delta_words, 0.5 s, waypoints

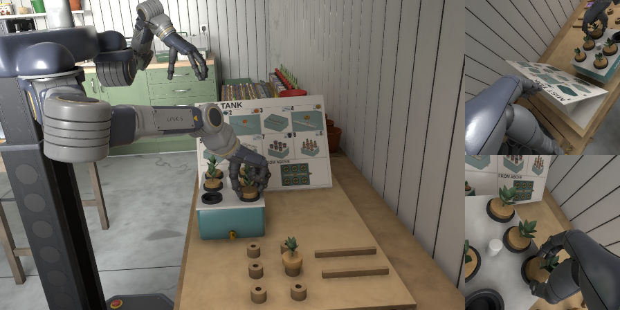R 14 429 844, 0 100 -1, 86 0 50, 37, tips 15 22 124, 24 73 125, 6 73 125, -10 43 55, -22 42 50. L -167 199 1229, 0 100 0, -92 0 40, 96, tips 15 12 123, 21 -106 124, 4 -106 125, -13 -107 122, -28 -104 102. Base. Camera 560, -2 37 93, 100 6 0

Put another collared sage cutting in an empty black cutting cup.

R down 2 open 8t500495500i500505500m500505500r500500500l501500500 L right 0 tipaway 0 B500500500
